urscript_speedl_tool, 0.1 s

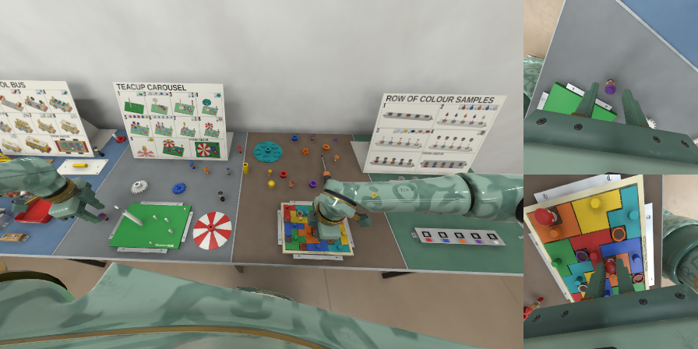R 174 546 188, 2 100 0, -2 0 -100, 18. L -540 535 242, 0 100 -2, -32 1 95, 40. Base. Camera 584, 0 80 60, 100 0 0

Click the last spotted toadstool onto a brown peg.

speedl(in_tool([0.000, 0.000, 0.000, 0.00, 0.00, 0.00]), a=5) # right
rq_move(254) # right
speedl(in_tool([0.000, -0.001, 0.057, 0.00, 0.00, 0.00]), a=5) # left
rq_move(161) # left
set_base([0.000, 0.000, 0.00])
